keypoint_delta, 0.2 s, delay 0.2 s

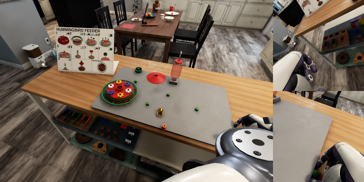R 462 528 301, -36 92 13, 34 0 94, 15, tips 15 25 125, 15 67 126, 6 43 74, -10 40 66, -22 39 60. L -503 471 69, -1 100 9, 14 9 -99, 23, tips 17 -20 106, 16 -73 108, 6 -44 74, -10 -40 66, -21 -39 59. Base. Head -33 44. Camera 547, 0 69 72, 100 0 0

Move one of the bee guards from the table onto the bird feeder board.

R499504500502500505498500495t500506500i500494500m500500501r500500501l500499500 L500500500500501495499500504t500500500i500500500m500500500l500500500 B500500500
